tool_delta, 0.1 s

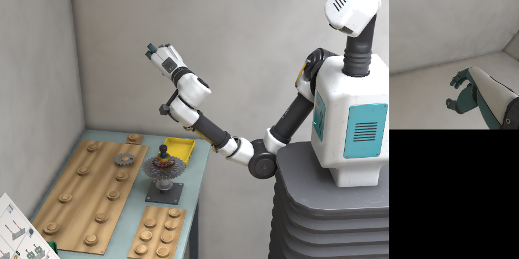R -107 764 1675, -15 26 95, -68 -72 9, 34, tips 15 23 124, 24 71 125, 6 72 125, -10 40 66, -21 39 60. Base. Camera 1208, 0 52 85, 100 0 0

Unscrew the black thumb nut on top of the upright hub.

R518479513514515505501t500500500i500500500m500500500r500500500l500500500 B500500500
